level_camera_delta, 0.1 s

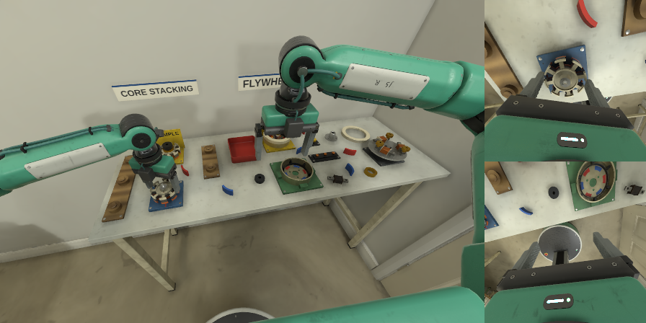R 100 309 356, 0 100 0, 99 0 13, 110. L -252 469 375, 0 100 0, 98 0 -19, 83. Base. Camera 1323, 0 69 72, 100 0 0

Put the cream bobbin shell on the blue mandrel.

R500500500 L500501500500500500514 B500500500
